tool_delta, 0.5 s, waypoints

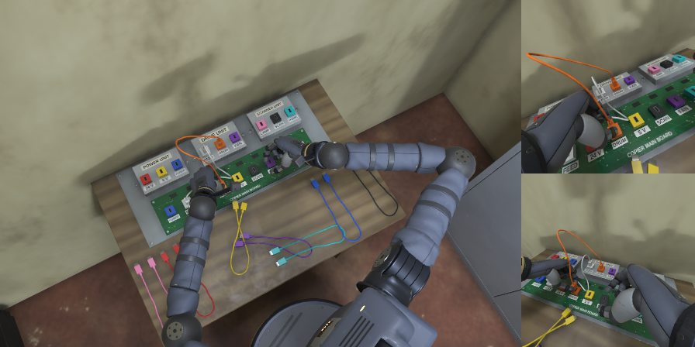R 62 1333 528, -50 83 -26, -47 0 88, 14, tips 15 26 125, 15 67 125, 6 43 74, -10 40 66, -21 39 60. L -86 1427 506, 33 93 19, 43 4 -90, 3, tips 17 -33 124, 16 -59 125, 6 -45 62, -10 -43 56, -22 -42 51. Base. Camera 1489, 2 94 35, 100 -3 0

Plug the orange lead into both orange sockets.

R500500500500500500499t500500500i501500500m500500500r500500499l500500500 L496501511500499501497t504467484i507533482m500500500r500500500l500500500 B500500500
